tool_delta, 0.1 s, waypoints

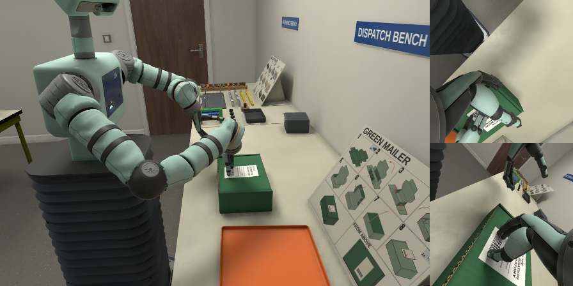R 25 498 885, 0 100 1, 9 -1 100, 34, tips 13 15 105, 18 62 105, 3 62 105. L -11 408 1036, 91 39 10, 39 -92 4, 74, tips 13 4 105, 18 -83 105, 4 -82 105. Base. Camera 585, -2 41 91, 100 5 0

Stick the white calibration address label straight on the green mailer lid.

R501498508501501502502t503499500i500500500m500503502 L499500500500500500499t500500500i500501501m500500501 B500499500
